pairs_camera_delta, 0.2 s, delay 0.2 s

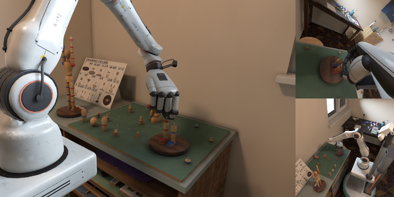R 70 81 821, -3 96 26, 37 25 -89, 0, tips 24 55 154, 27 76 156, 9 64 89, -14 61 80, -31 60 72. Base. Camera 435, 4 -96 -29

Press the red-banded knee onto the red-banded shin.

position x=+3 y=-18 z=-8 rotation rx=-0.2 ry=+1.0 rz=+0.5 grip=+3 thumb thumb_x=+0 thumb_y=-6 thumb_z=+0 index index_x=-2 index_y=+8 index_z=+1 middle middle_x=+0 middle_y=-1 middle_z=+8 ring ring_x=+0 ring_y=+0 ring_z=+5 little little_x=+0 little_y=+0 little_z=+4 | base forward=+0 left=+0 turn_left=+0.0
